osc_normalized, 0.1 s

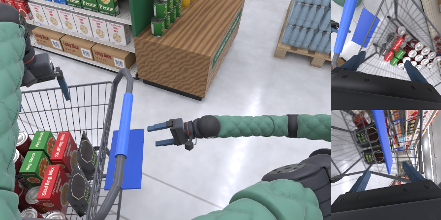R 513 442 763, 31 92 -26, 8 24 97, 91. L 495 738 1083, 0 0 -100, 0 100 0, 110. Camera -31 585 1534, 63 -22 -74, -34 -94 -1

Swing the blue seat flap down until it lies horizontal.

[-0.035, -0.097, 0.019, 0.000, 0.000, 0.000, -1.00, 0.000, 0.000, 0.000, 0.000, 0.000, 0.000, -1.00]
